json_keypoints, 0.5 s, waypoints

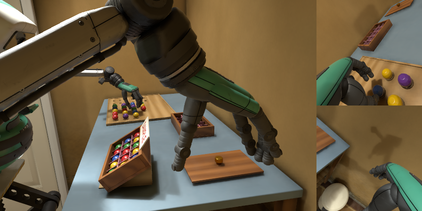R 519 -377 216, 0 0 -100, 100 0 0, 96, tips 15 -12 123, 21 106 124, 4 106 125, -13 107 122, -28 104 102. L 499 492 58, 19 -14 -97, -77 60 -23, 38, tips 15 -20 125, 24 -73 126, 6 -73 126, -10 -40 66, -21 -39 59. Base. Camera 379 -637 377, 21 94 -28, 97 -23 -5
{"right": {"points": [519.5, -376.7, 336.0, 461.5, -376.8, 216.1, 577.5, -376.8, 216.0], "thumb": [15.0, -12.1, 123.1], "index": [21.1, 105.7, 124.2], "middle": [4.0, 106.4, 125.3], "ring": [-12.5, 106.7, 121.6], "little": [-28.1, 104.4, 102.2]}, "left": {"points": [476.4, 509.0, 174.4, 476.6, 509.7, 50.9, 521.3, 475.0, 64.5], "thumb": [14.7, -19.8, 124.8], "index": [23.8, -73.1, 125.9], "middle": [6.5, -73.0, 125.6], "ring": [-9.7, -39.9, 66.0], "little": [-21.0, -38.7, 59.2]}, "base": [0.0, 0.0, 0.000]}

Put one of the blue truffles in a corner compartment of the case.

{"right": {"points": [519.5, -376.8, 336.0, 461.5, -376.9, 216.0, 577.5, -376.9, 216.0], "index": [21.1, 105.6, 124.2], "ring": [-12.6, 106.7, 121.6]}, "left": {"points": [476.4, 510.4, 145.2, 476.6, 511.1, 21.7, 521.3, 476.4, 35.3], "thumb": [14.8, -19.8, 124.8], "ring": [-9.8, -39.9, 65.8], "little": [-21.5, -38.9, 58.5]}, "base": [0.0, -0.1, 0.000]}
